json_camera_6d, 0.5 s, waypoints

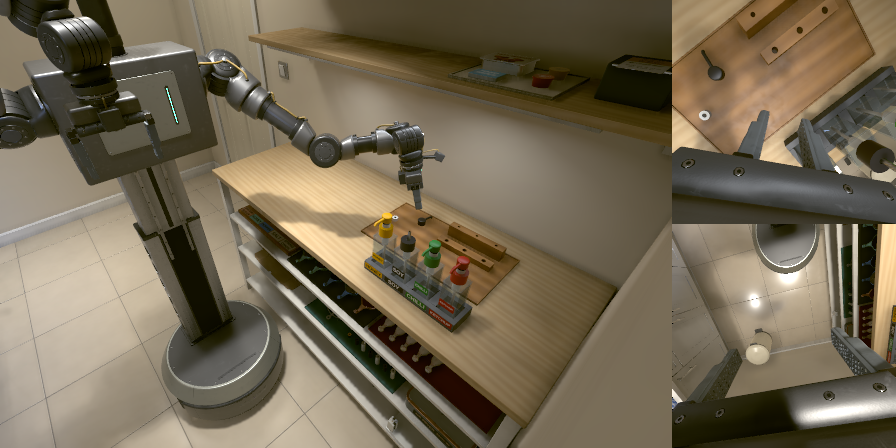R -412 -123 680, 2 79 61, 75 -42 51, 110. L 263 -71 1101, 26 83 49, -15 54 -83, 37. Base. Camera 819, -2 -79 -61
{"right": {"position": [-0.412, -0.123, 0.680], "rotation": [-0.658, -0.450, 0.604, 0.753, -0.415, 0.510], "gripper": 0.110}, "left": {"position": [0.263, -0.071, 1.101], "rotation": [0.955, -0.144, -0.260, -0.145, 0.538, -0.830], "gripper": 0.037}, "base": [0.000, 0.000, 0.000]}

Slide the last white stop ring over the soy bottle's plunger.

{"right": {"position": [-0.412, -0.124, 0.680], "rotation": [-0.657, -0.450, 0.604, 0.753, -0.415, 0.510], "gripper": 0.110}, "left": {"position": [0.235, -0.082, 1.268], "rotation": [0.899, -0.328, 0.291, 0.421, 0.459, -0.782], "gripper": 0.037}, "base": [0.000, 0.000, 0.000]}
